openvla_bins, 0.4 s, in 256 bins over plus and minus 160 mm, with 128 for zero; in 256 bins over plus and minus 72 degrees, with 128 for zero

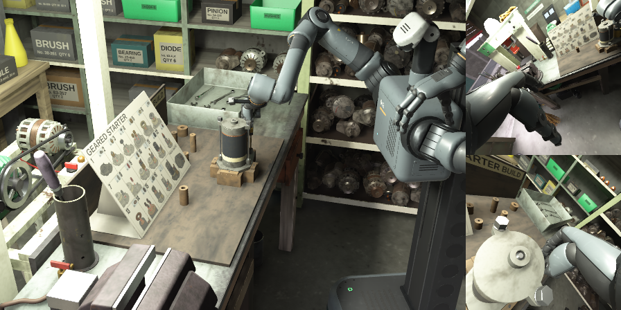R 51 -91 1950, 0 85 53, -15 -53 84, 0, tips 20 41 121, 24 52 123, 6 59 126, -14 43 57. L 432 -76 1340, 1 87 49, 100 -5 7, 96, tips 17 13 122, 29 -106 123, 6 -107 125, -18 -107 121. Base. Camera 1848, -1 -87 -49

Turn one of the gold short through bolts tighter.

128 128 128 128 128 128 26 126 104 136 130 142 132 128 144 133 128 127 134 128 128 128 128 128 128 255 128 128 128 128 128 128 128 128 128 128 128 128 128 128 128
